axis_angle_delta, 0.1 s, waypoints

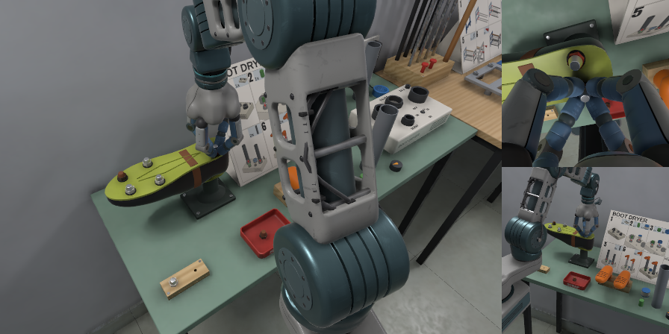R 606 -120 185, 0 0 -100, -86 -51 0, 10, tips 0 -15 156, 14 0 156, 0 14 156, -15 0 156. Base. Camera 123 151 677, 56 -43 -71, -59 -81 2

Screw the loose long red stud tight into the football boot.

position: 0.0 0.0 -0.1; rotation: -0.03 0.03 -1.00 7.3; gripper: 0.0; thumb: 0.0 0.3 -0.1; index: -0.5 0.0 -0.2; middle: -0.1 -0.6 -0.3; ring: 0.6 0.0 -0.3
base: 0.0 0.0 0.0
